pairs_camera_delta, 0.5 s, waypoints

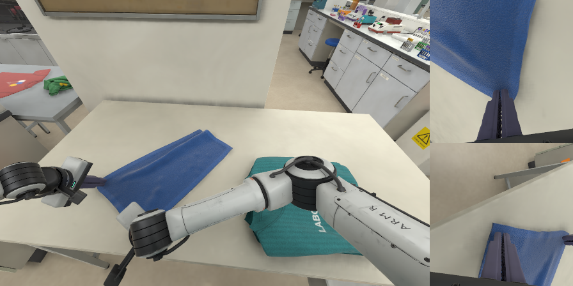R -223 251 497, -45 38 81, -69 -72 -5, 3. L -411 140 602, -3 24 97, -34 91 -24, 3. Base. Head 0 46. Camera 1372, 0 -70 -72

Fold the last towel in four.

R: position x=+4 y=-13 z=-8 rotation rx=-0.1 ry=-0.1 rz=-0.1 grip=+30 | L: position x=+1 y=-8 z=-11 rotation rx=-0.1 ry=-0.1 rz=-0.8 grip=+30 | base forward=+0 left=+0 turn_left=+0.0 | head pan=+0.3 tilt=+0.3
